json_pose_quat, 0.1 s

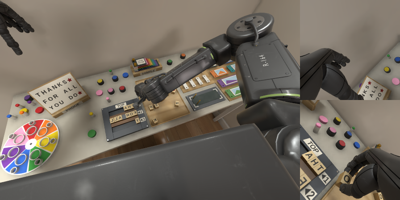R 409 -34 88, 0 0 -100, 94 34 0, 22, tips 12 22 104, 20 55 105, 6 56 105, -8 34 51, -17 33 46. L 482 260 393, 0 0 -100, -100 0 0, 81, tips 13 10 103, 18 -89 104, 3 -90 105, -11 -90 102, -24 -88 86. Base. Head -13 61. Camera 117 -14 590, 47 -10 -88, -22 -98 0
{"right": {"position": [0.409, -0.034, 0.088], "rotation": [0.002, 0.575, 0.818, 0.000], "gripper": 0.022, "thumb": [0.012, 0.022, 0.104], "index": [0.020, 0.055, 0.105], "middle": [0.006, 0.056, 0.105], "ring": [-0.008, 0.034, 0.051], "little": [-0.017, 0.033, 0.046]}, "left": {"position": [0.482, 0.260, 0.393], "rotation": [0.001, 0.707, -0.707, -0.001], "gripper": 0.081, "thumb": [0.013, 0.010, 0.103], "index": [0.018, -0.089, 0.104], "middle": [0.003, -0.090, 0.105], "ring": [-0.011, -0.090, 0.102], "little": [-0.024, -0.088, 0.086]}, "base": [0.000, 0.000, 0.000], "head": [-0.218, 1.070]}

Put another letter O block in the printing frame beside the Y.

{"right": {"position": [0.351, 0.004, 0.081], "rotation": [-0.002, 0.624, 0.782, -0.002], "gripper": 0.007, "thumb": [0.013, 0.033, 0.102], "index": [0.019, 0.049, 0.104], "middle": [0.005, 0.051, 0.103], "ring": [-0.008, 0.034, 0.049], "little": [-0.017, 0.033, 0.044]}, "left": {"rotation": [0.000, 0.707, -0.707, 0.000]}}
